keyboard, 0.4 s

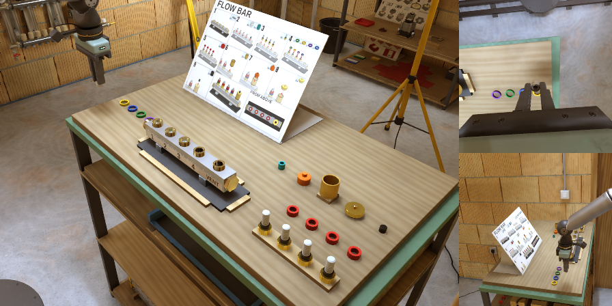R -359 535 1070, 0 100 0, -68 0 73, 16. Base. Camera 668, 1 59 80, 100 -2 0

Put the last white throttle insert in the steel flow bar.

> d3 r17 w2 x16
